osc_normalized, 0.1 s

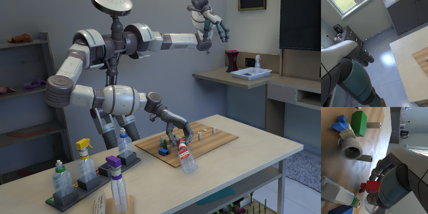R 739 -175 64, 61 -52 -60, 60 80 -9, 30, tips 21 32 153, 34 80 154, 10 84 155. L 544 365 468, 0 0 -100, -100 0 0, 119, tips 21 14 152, 30 -130 154, 6 -130 154. Base. Camera 1637 -1059 656, -72 63 -31, 68 73 -9

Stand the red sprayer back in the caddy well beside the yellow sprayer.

[0.004, -0.005, -0.001, -0.042, 0.037, 0.028, 0.70, 0.000, 0.025, 0.000, 0.000, -0.013, 0.000, 0.000, -0.025, 0.000, 0.000, 0.000, 0.000, 0.000, 0.000, 0.000, -1.00, 0.000, 0.000, 0.000, 0.000, 0.000, 0.000, 0.000, 0.000, 0.000, 0.000, 0.000, 0.000]
